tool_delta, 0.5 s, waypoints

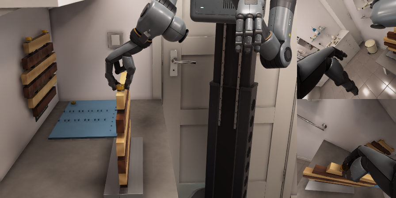R -86 276 919, 1 100 0, -96 0 28, 14, tips 13 30 123, 25 63 125, 6 58 123, -14 43 57. L 263 162 919, 0 100 0, 23 0 97, 96, tips 17 13 122, 29 -106 123, 6 -107 125, -18 -107 121. Camera 627, -1 33 94, 100 2 0

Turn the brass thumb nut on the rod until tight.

R502498500500500510486t512526490i498480493m500493497r500500500 L499499500500500500500
